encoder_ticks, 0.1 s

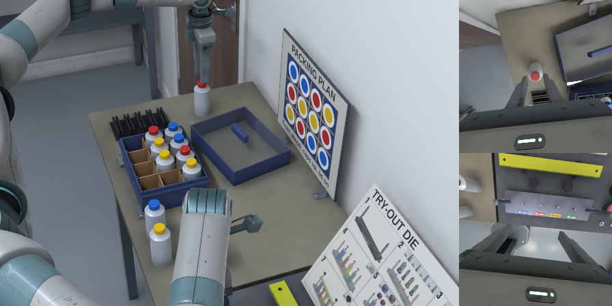R joints 112 66 -107 136 99 -86 69, 417 -314 216, 0 0 -100, 0 -100 0, 128. L joints 90 60 -94 70 -89 85 -167, 654 569 138, 0 0 -100, 5 -100 0, 42. Torso joints 771. Base. Camera 210 -1056 1228, 24 73 -64, 95 -30 1
3324,2796,833,3601,3171,1070,2834,128,3067,2731,981,2843,1038,3021,143,42,771,0,0,2048

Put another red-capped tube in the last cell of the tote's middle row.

3324,2796,833,3601,3171,1070,2834,128,3049,2728,979,2839,1036,3002,141,42,771,0,0,2048
